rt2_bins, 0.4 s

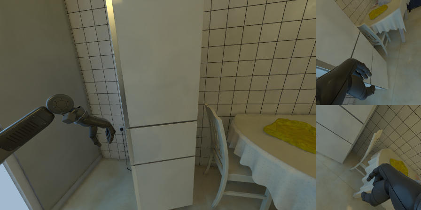R 497 -378 1002, 0 0 -100, 96 30 0, 20, tips 15 23 124, 15 71 125, 6 43 74, -10 40 66, -22 39 59. L 484 401 1026, 0 0 -100, -83 56 0, 26, tips 15 -26 124, 21 -67 125, 4 -67 125, -13 -68 122, -28 -70 109. Base. Head 19 9. Camera 166 30 1314, 90 32 -30, 32 -95 -5

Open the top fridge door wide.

0 128 128 128 128 128 128 203 128 128 128 128 128 128 128 128 128 128 128 128 128 128 128 134 132 133 120 126 141 186 128 128 128 128 128 128 128 128 128 128 128 128 128 128 128 128 128 128 128 128
